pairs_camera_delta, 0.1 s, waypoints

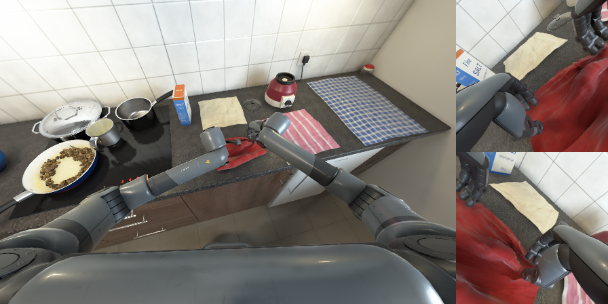R 123 -66 769, -1 56 83, -36 -77 52, 16, tips 17 31 123, 25 63 125, 6 64 125, -14 62 121. L -50 -27 740, 0 55 83, 14 83 -55, 30, tips 17 -22 124, 25 -69 125, 6 -68 124, -15 -69 121. Base. Head -2 55. Camera 1520, 0 -57 -82

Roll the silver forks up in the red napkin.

R: position x=+0 y=-9 z=-12 grip=+9 thumb thumb_x=+0 thumb_y=-7 thumb_z=+0 index index_x=+1 index_y=+6 index_z=+0 middle middle_x=+0 middle_y=+6 middle_z=+0 ring ring_x=-1 ring_y=+8 ring_z=+0 | L: position x=+0 y=-6 z=-8 rotation rx=-0.8 ry=+0.0 rz=+0.0 grip=+1 thumb thumb_x=+0 thumb_y=+0 thumb_z=+0 index index_x=+0 index_y=+0 index_z=+0 middle middle_x=+0 middle_y=+0 middle_z=+0 ring ring_x=+0 ring_y=+0 ring_z=+0 | base forward=+0 left=+0 turn_left=+0.0 | head pan=+0.6 tilt=-0.1
